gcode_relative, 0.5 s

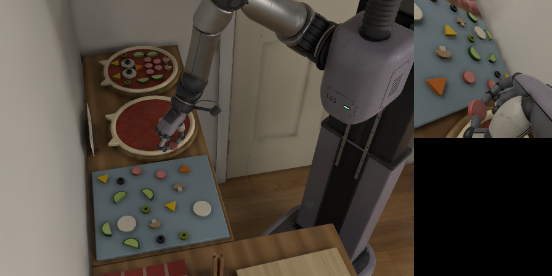R 405 -304 52, 0 0 -100, 100 0 0, 11, tips 14 22 91, 15 55 92, 5 37 54, -8 35 48. Base. Camera 929 390 987, -48 -50 -72, -73 68 1

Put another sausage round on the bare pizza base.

G91 G1 X-58.4 Y-70.2 Z-9.8 A0.0 B0.0 C0.0 S0.0
